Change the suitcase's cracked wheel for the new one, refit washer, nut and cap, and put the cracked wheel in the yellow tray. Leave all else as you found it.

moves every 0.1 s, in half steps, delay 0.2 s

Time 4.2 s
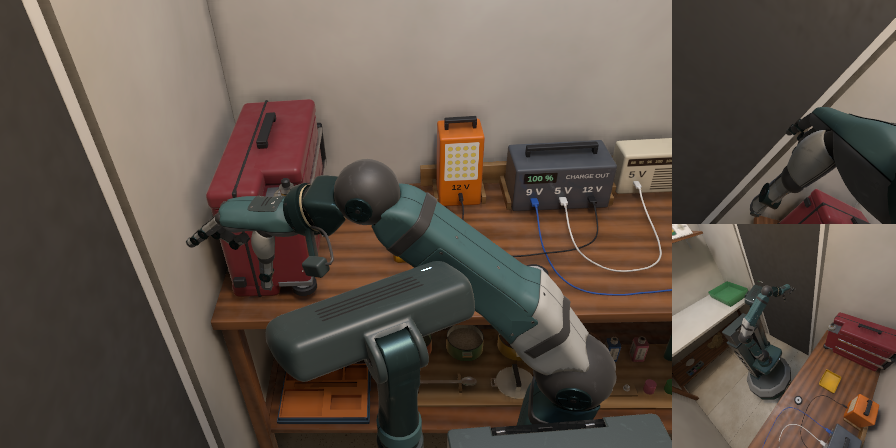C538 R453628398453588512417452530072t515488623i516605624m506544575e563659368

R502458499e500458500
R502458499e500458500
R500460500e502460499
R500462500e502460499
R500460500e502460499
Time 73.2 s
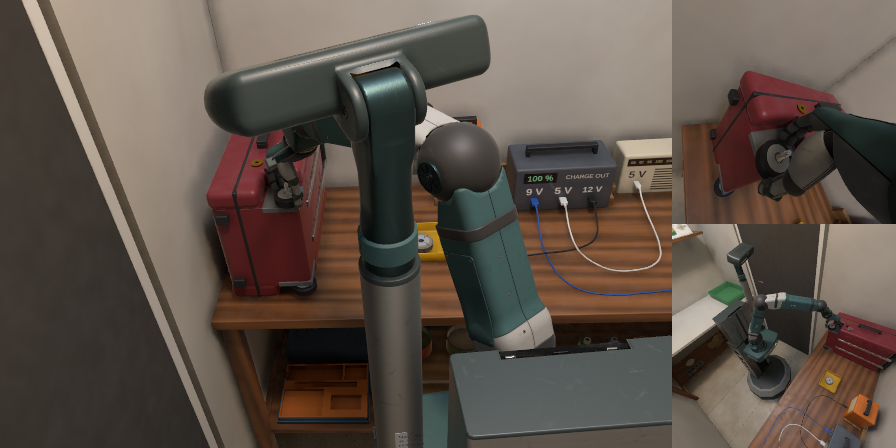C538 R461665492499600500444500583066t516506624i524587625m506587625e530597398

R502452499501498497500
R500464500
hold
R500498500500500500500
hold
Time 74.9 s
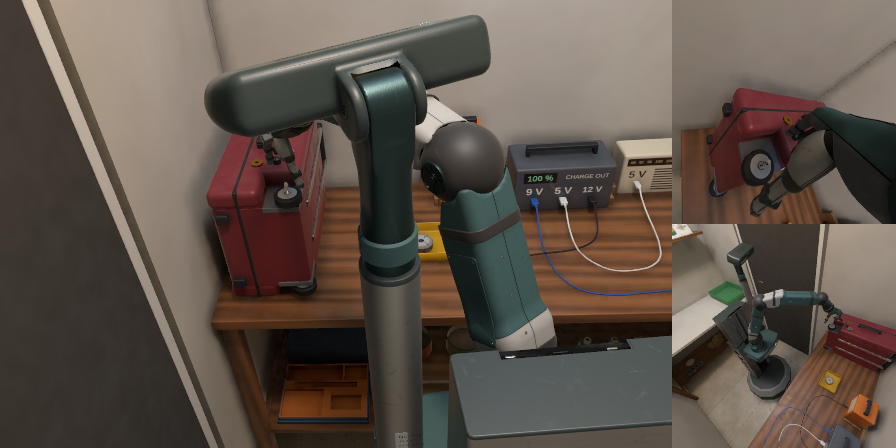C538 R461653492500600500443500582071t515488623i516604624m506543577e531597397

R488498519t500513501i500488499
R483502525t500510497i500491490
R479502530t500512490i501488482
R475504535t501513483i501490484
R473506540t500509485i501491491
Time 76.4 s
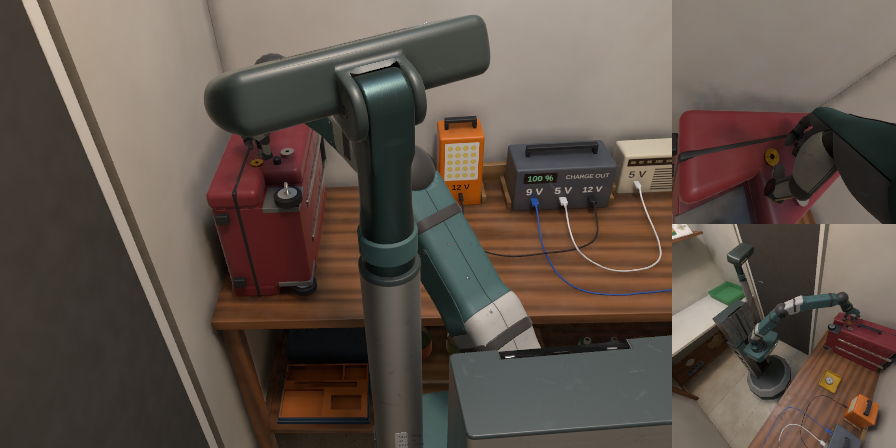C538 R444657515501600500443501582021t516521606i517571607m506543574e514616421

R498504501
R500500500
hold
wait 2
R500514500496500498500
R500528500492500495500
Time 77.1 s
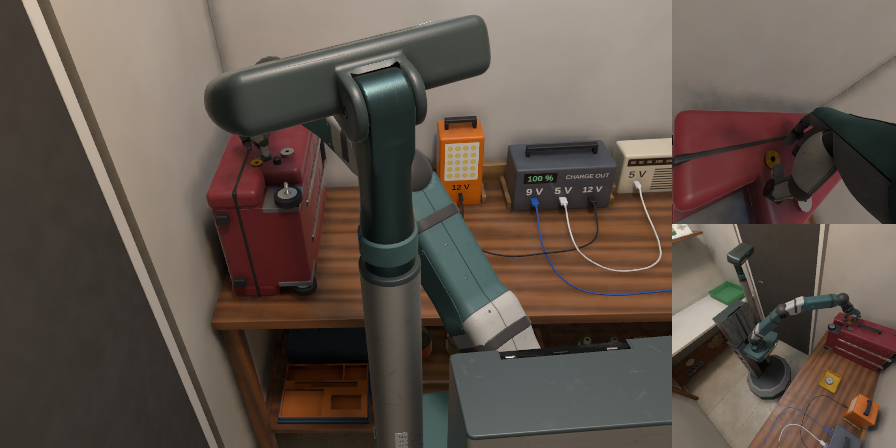C538 R443658516500600500443500582022t517521606i517573608m506543574e513617423

R500528500
R500520500496500498500
R502508499
hold
R500502500
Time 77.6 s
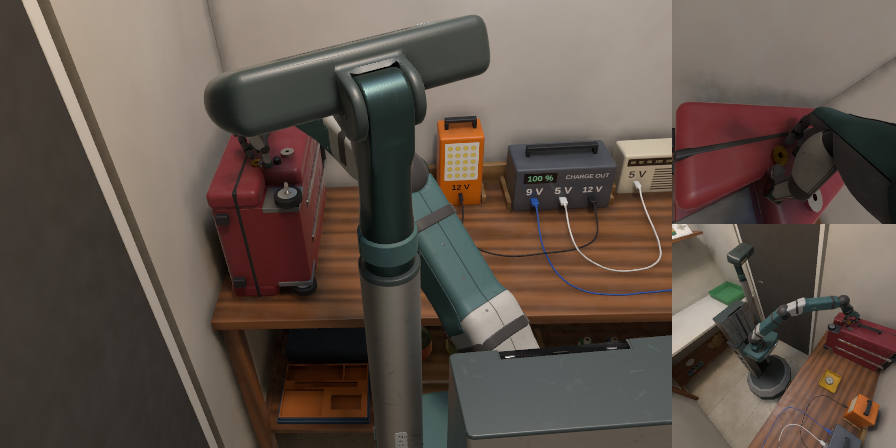C538 R443663516503600496443505582022t517521606i517573608m506543574e512619424

hold
Rt500505500i500495500
hold
hold
Ri500496500
Rt500502500i500496500
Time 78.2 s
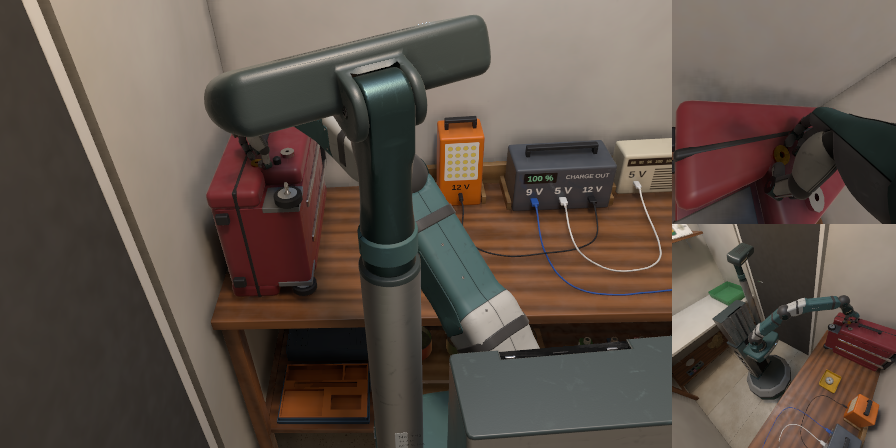C538 R443663516503600496443505582016t517525606i517568607m506543574e512620424

Ri500496500
Rt501503500i501496500
Rt501503500i501496500
Rt500499500i500500501
Rt500501499i500499499m500500499
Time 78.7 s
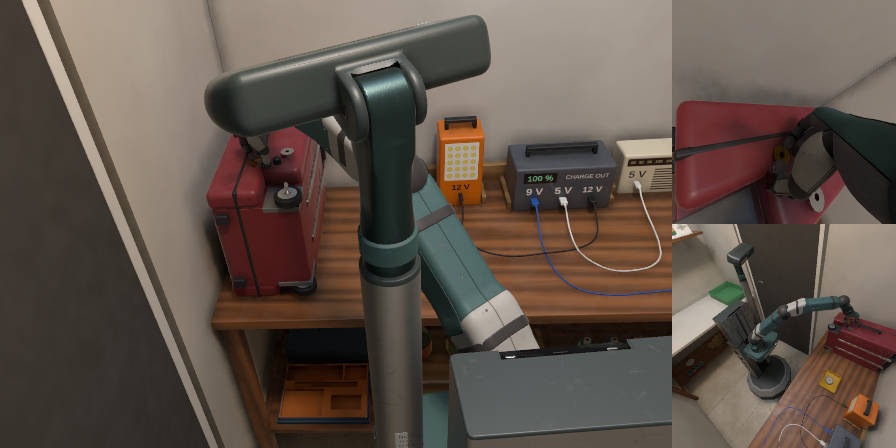C538 R443663516503600496443505582011t517527606i518564607m506543574e512620424

R500500500t500503498i500497498m500500497
R500492500i500498499
R502482499i500497499m500500497
R505478497501500502500i501496499m500500497
R508478490t500502499m500500497
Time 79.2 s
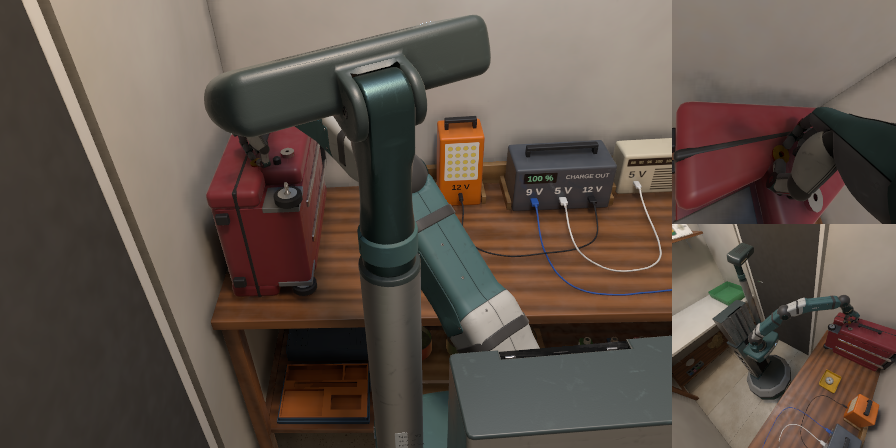C538 R443662516503600496443505582010t517528606i518564607m506543571e512620425

R517480475501500502500m500500497
R530486458503500501500
R546490438504500502500m500500497
R554496428
R553498429501500502500
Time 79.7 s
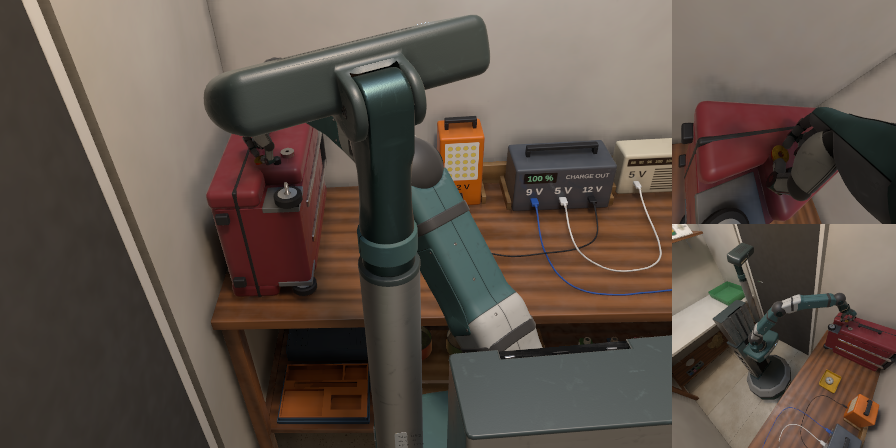C538 R448658509502600498443503582010t518529606i518564608m506543567e516612418

R545500439501500502500m500501499
R532504454
R521508470500500500500
R512508485500500500500
R506502494
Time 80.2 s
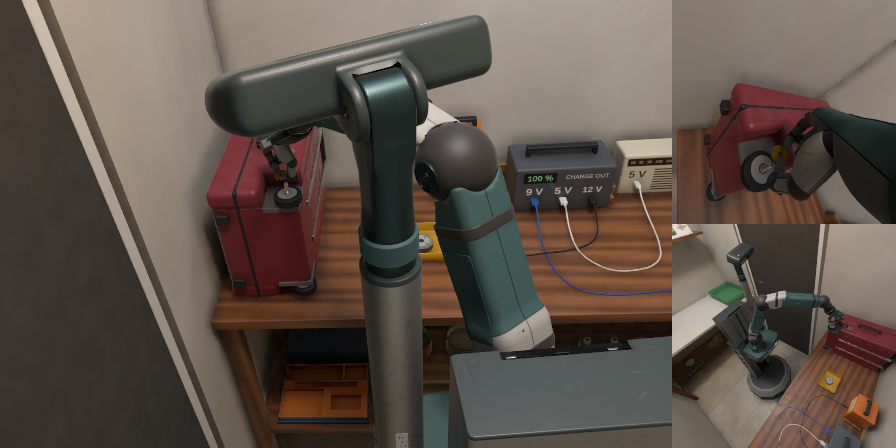C538 R460658493500600500443500582011t518529606i518564608m506544565e529598400

hold
R500500500
hold
hold
R502504499495512508500
R503508501492524514500
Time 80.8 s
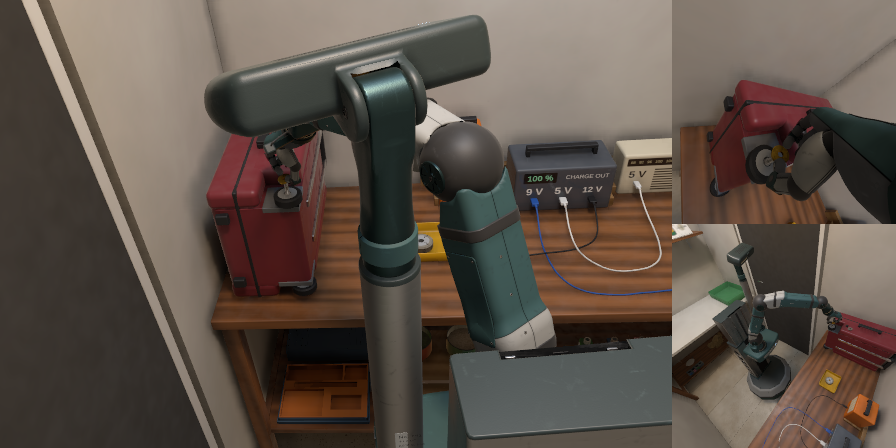C538 R461659492500600500443500582011t518529606i518564608m506544565e531597398

R503510501492522514500
R503512501495514508500
R503510501498506504500
R502510499
R500510500
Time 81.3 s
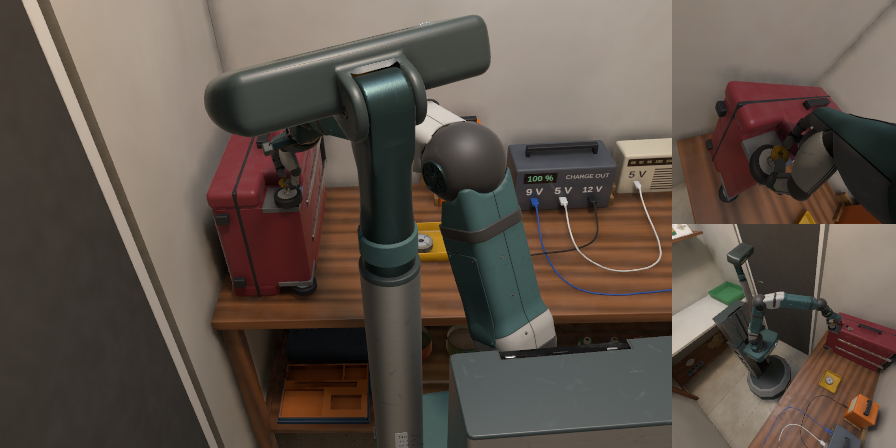C538 R461661492491599496456500590011t518529606i518564608m506544565e531597397

R500510500
R500510500
R500510500
R500510500
R500510500
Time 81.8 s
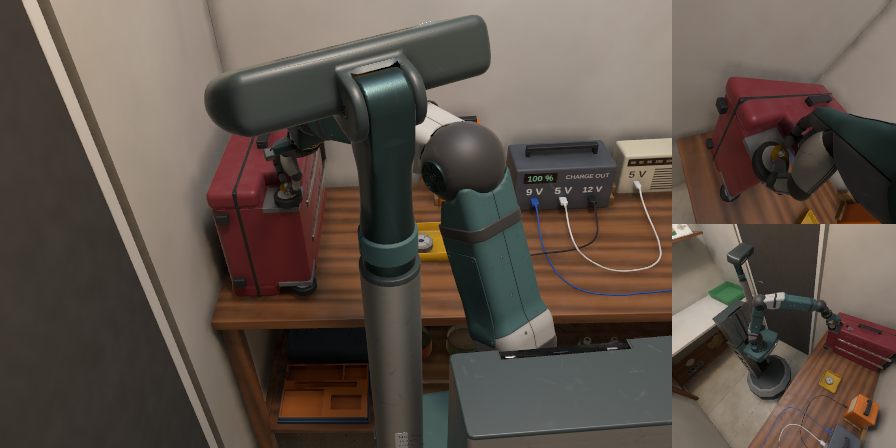C538 R461664492490599495456500590011t518529606i518564608m506544565e531597398

R502512499
R500510500
R500506500
hold
hold
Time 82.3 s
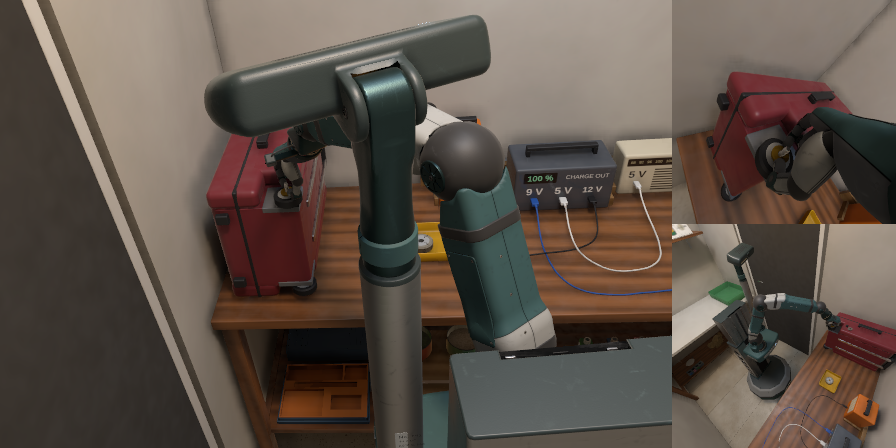C538 R461667492491599495456500590011t518529606i518564608m506544565e531597398

Rt499501499i500497498
Rt500501500i500499500
Rt500499500i500501500
Rt500496500i500503500
Rt500494500i500506500
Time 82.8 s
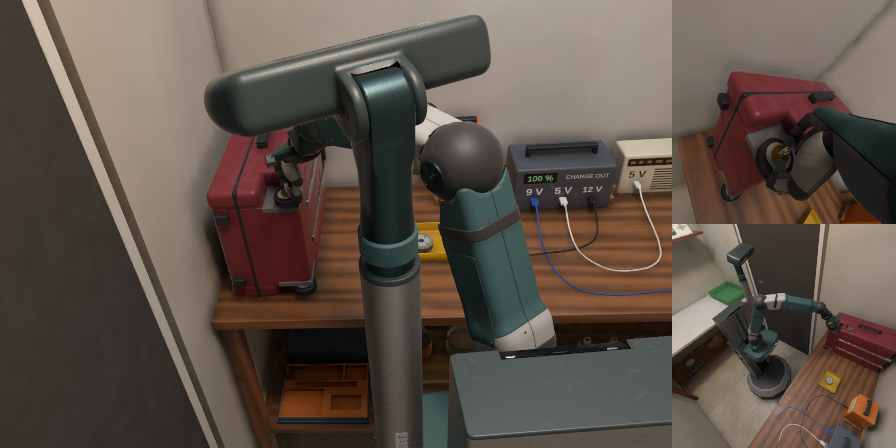C538 R461667492490599495456500590011t517529607i518564608m506544565e531597398

Rt499492501i499508500m500499504
Rt499495500m500500506
Rm500499507
Rm500500505
Rm500500504
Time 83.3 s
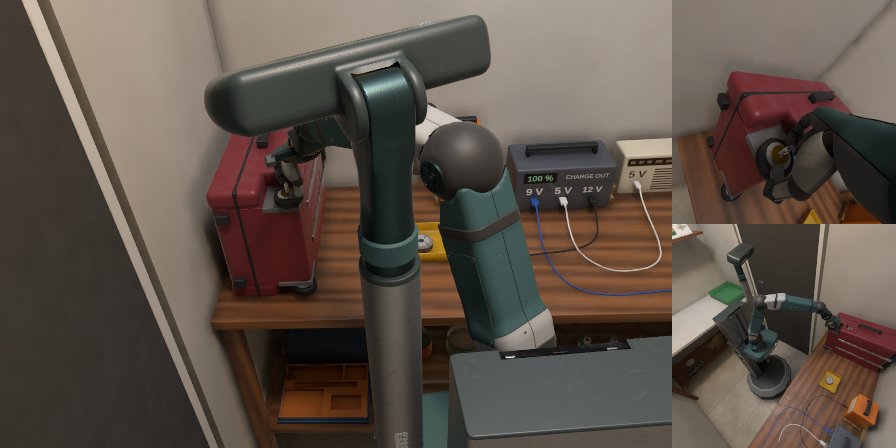C538 R461667492490599495456500590023t517521607i517573608m506544569e531597398

R500498500
R500488500502494496500
R500474500503490493500
R499458498505488492500
R499448498506486491500
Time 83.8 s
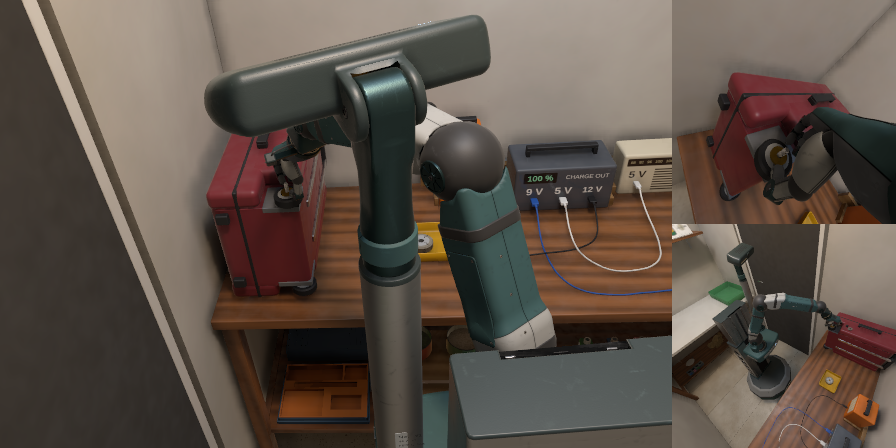C538 R461665492492600496454500589023t517520606i517573608m506544574e531597398

R499450498506486491500
R500456500505488492500
R500474500
R500490500501498497500
hold
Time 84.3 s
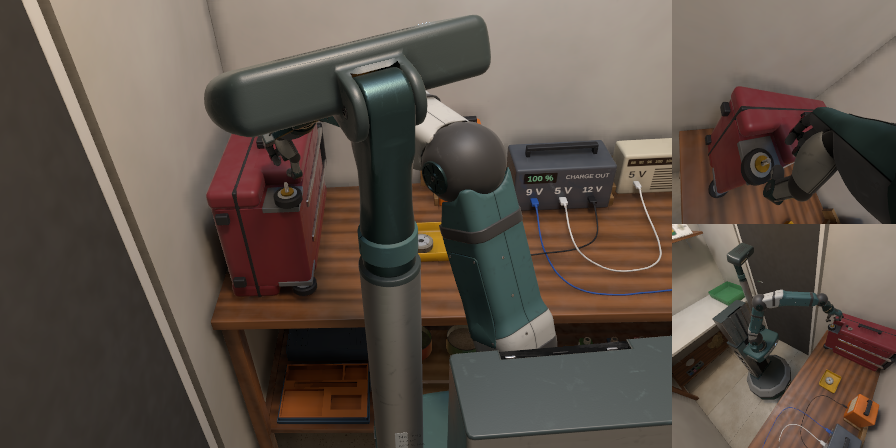C538 R461653492499600500444499583023t517520606i517573608m506544574e531597397

R500500500500500500500
R500500500
Rt501498504i499504505
Rt502490513i498513514
Rt501479517i498525516
R500500500t499472512i499527509
Rt499477504i501517502
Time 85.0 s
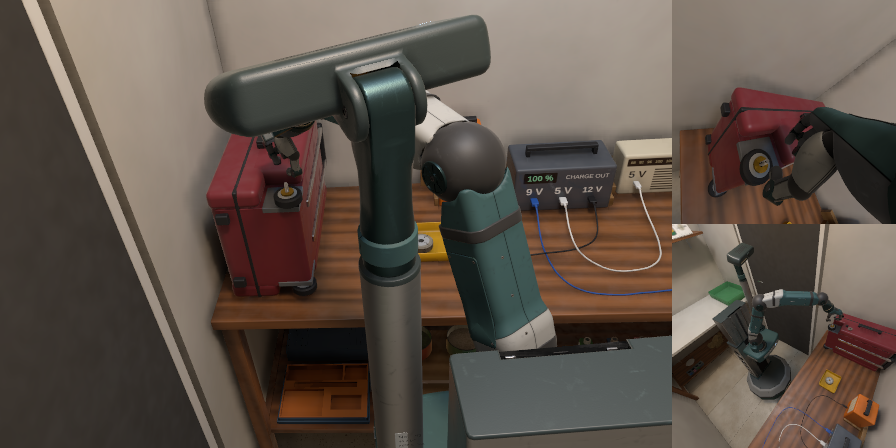C538 R461653492500600500443500582029t518518611i516578614m506544574e531597397

Rt498487499i501507499
Rt498495499
Ri500501500
hold
hold
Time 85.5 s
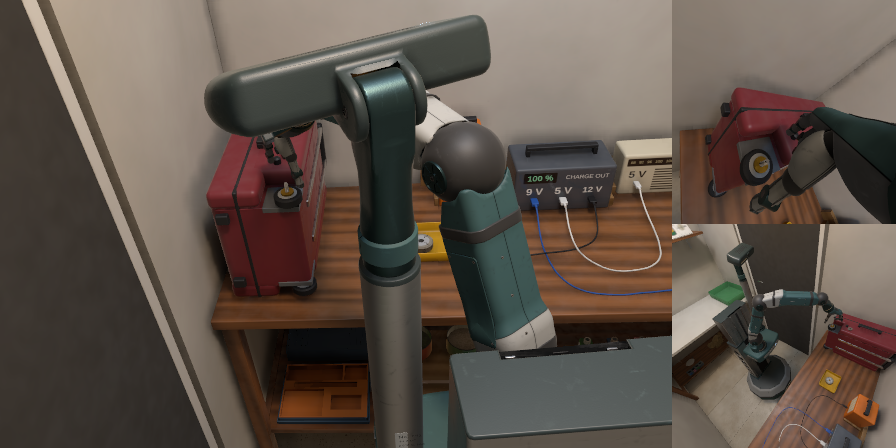C538 R461653492500600500443500582071t516488623i515605624m506544574e531597397

R501500502t500502501i500498501
R501498509t500517502i500488502
R499496517500502500500
R497496525i500486501
R498498532500502500500t500508500i500489500
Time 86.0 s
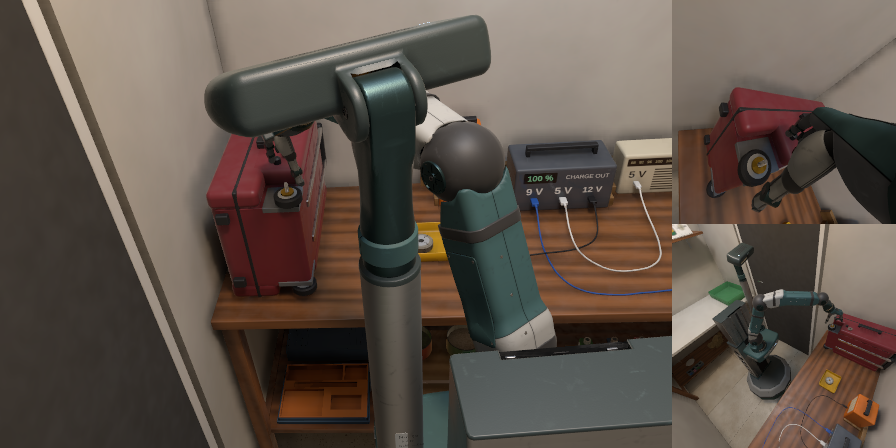C538 R461652493500600501443500582060t515496625i515598625m506544574e531597398

R498498539500504500500t500509500i500489500
R497498544500504500500t500511500i500490500
R497498549500504500500i500489500
R498498553500504500500t500508500i500496500
R499498555500504500500t500501499i500495499
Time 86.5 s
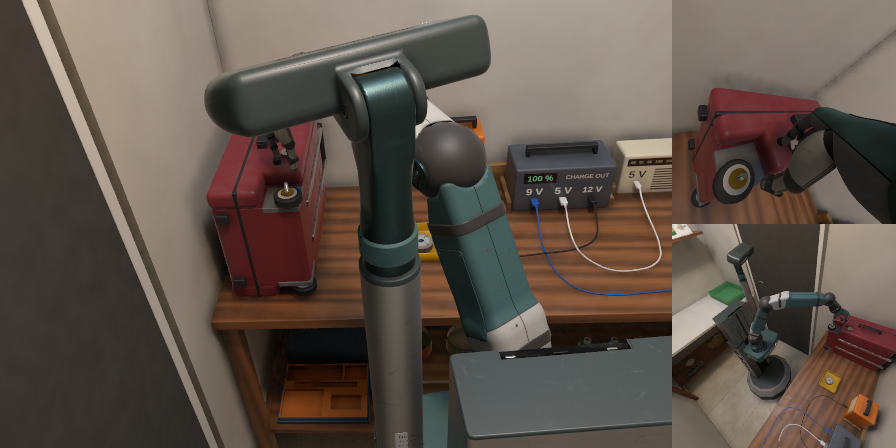C538 R460652503500600500446500584035t515513625i515581626m506544574e527601405

R498500553501504502500t500502500i500497500
R498500546501504502500t500499500i500498500
R498502539t500504499i500495499m500500499
R499504529501502502500t500503500i500499500m500500501
R499506522t500504499i500496499m500500499
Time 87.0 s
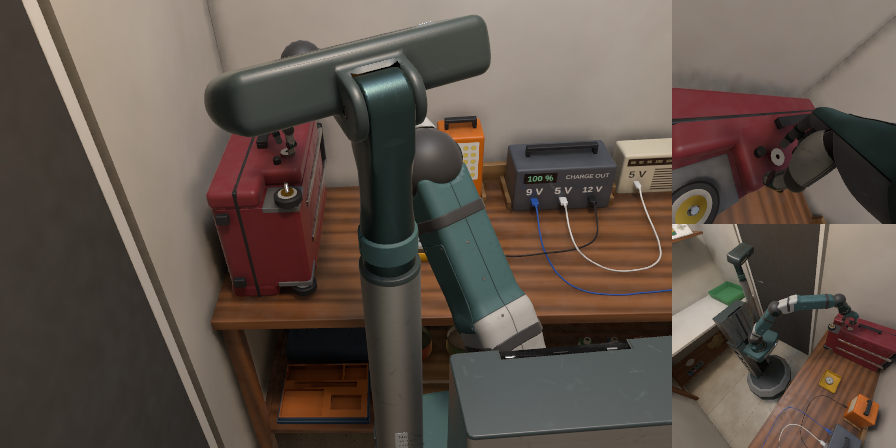C538 R459651517500600500449500586028t515517625i515575626m506544574e522609417

R501508513t500499500i500501500m500500501
R501508509500500500500t500499500
R500506504t500499500
hold
R501500502
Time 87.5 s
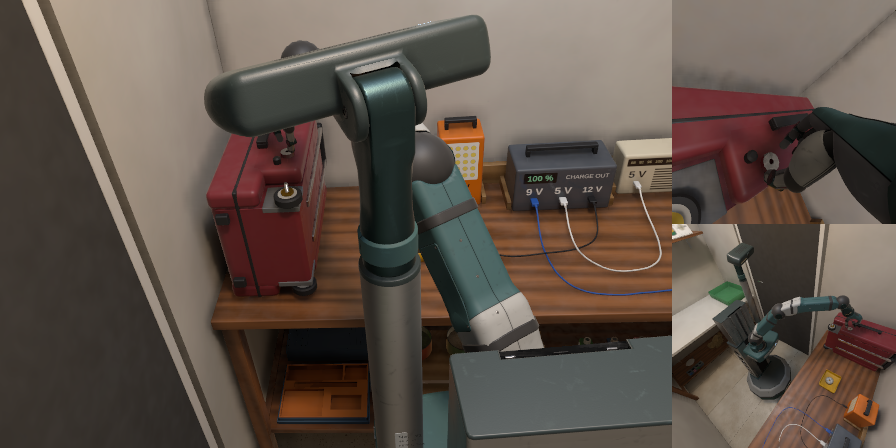C538 R459653521500600500450500587024t515519624i516573625m506544574e520612421

hold
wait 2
R500510500
R500518500
R502518499
R502514499
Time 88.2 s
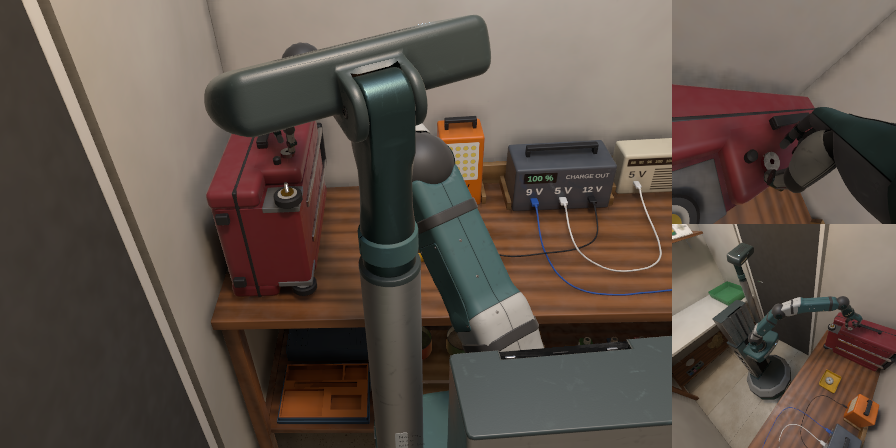C538 R459655521500600500450500587024t515519624i516573625m506544575e520613421

R500514500
R501512502
R501508502
hold
hold
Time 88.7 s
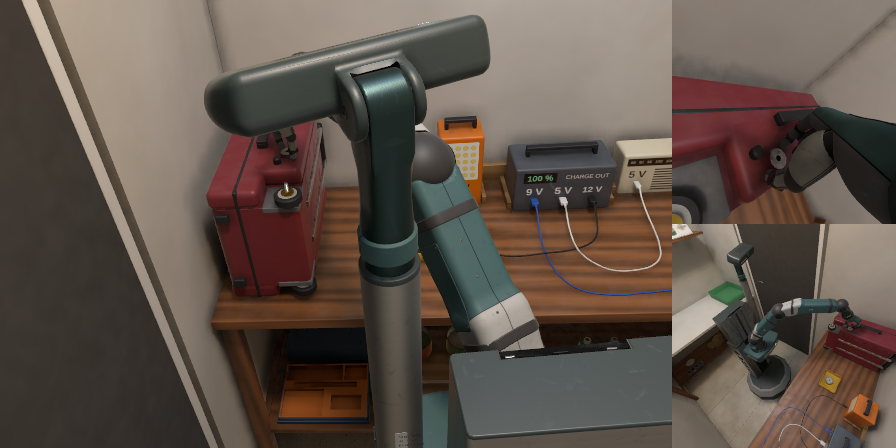C538 R459659521500600500450500587024t515519624i516573625m506544575e520612421

hold
Rt500505500i500497500
hold
Ri500497500
Rt500504500i500497500
Ri500497500
Rt500503500
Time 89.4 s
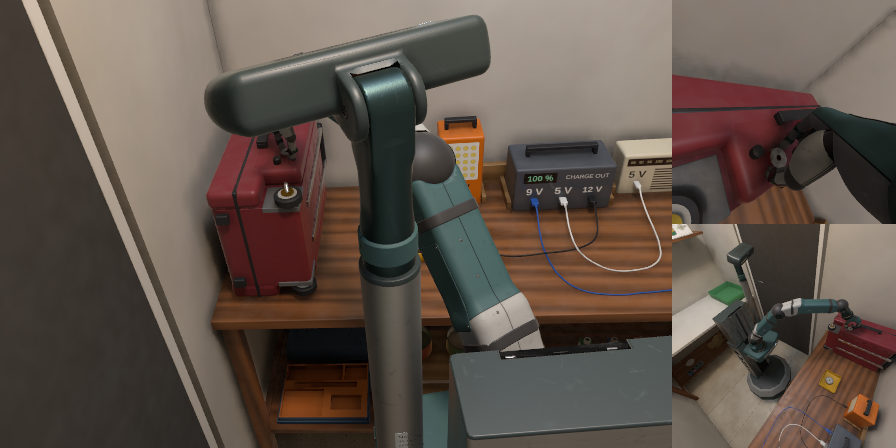C538 R459659521500600500450500587018t515525624i516570625m506544575e520612421

Rt500503500i499497500
Rt500504500i499497500
Rt500499500i500499500
Rt500504499i501496499m500500499
Rt501510497i502490497m500500497
Rt501515496i502486496
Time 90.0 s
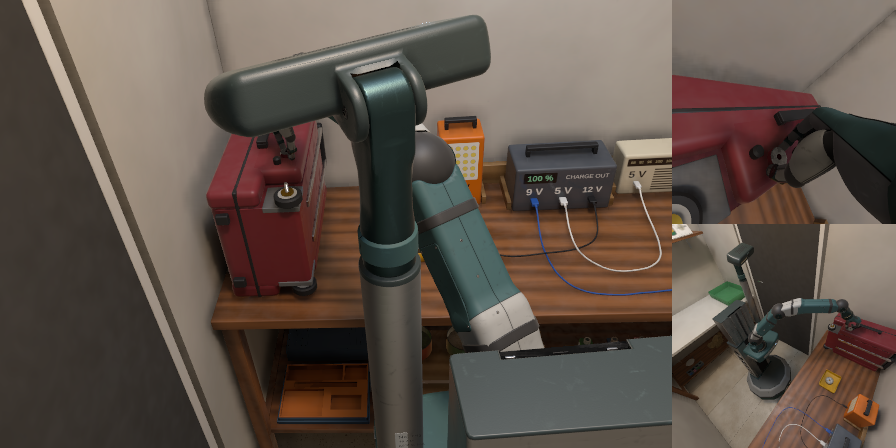C538 R459659521500600500450500587014t515527624i515568625m506544575e520612421

R500494500m500500497
R500486500m500500497
R500480496m500500497
R501476490m500500497
R501478476t501514496m500500497
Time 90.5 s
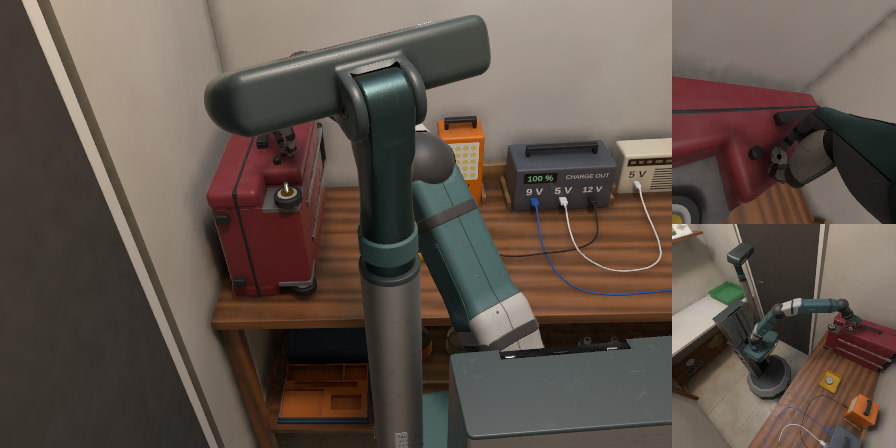C538 R459658521500600500450500587012t515529624i516566625m506544571e520612421

R501484457500496500500
R502490435500494500500m500500497
R503494418500494500500
R504498412500492500500m500500497
R503500418499492498500
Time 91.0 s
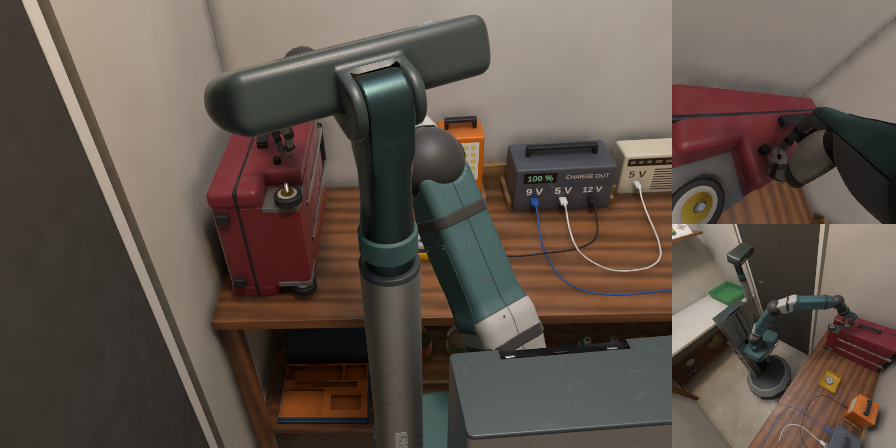C538 R460653512500600500448500586011t516529624i516566625m506544566e523606413

R501502433497494499500
R500506455498496501500m500501499
R499506472
R499504487
R500502496499498498500
